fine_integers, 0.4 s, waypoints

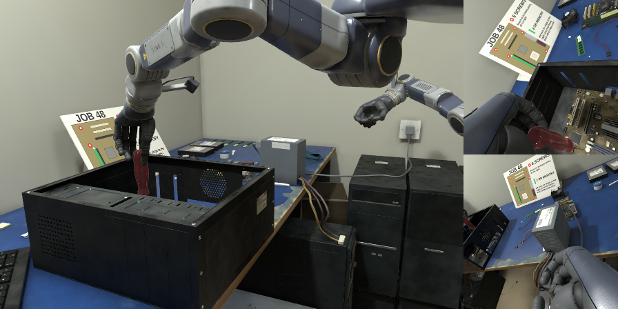R 501 -244 217, -61 62 -49, 78 59 -22, 7, tips 17 31 106, 18 63 108, 6 44 74, -10 40 66, -21 39 59. L 411 539 210, -2 7 -100, -100 -4 2, 23, tips 15 -30 124, 22 -67 125, 3 -68 125, -13 -62 121, -28 -65 109. Base. Camera -416 692 411, 88 -41 -24, -42 -91 -2
50076,-24425,21740,-10576,-18141,-3289,749,1720,3098,10638,1788,6339,10802,616,4354,7416,-965,3985,6580,-2138,3900,5935,41114,53900,20990,-22314,21552,1015,2256,1546,-2963,12374,2166,-6660,12465,332,-6778,12488,-1292,-6223,12137,-2787,-6497,10887,0,0,0

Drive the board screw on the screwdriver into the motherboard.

50100,-24410,21730,-10571,-18146,-3300,748,1724,3096,10638,1720,6399,10790,609,4366,7439,-966,3987,6594,-2120,3900,5938,41138,53945,19097,-22296,21591,1049,738,1951,-6671,10612,1996,-4424,11662,461,-5150,11769,-1291,-6262,12139,-2780,-6560,10886,12,4,0
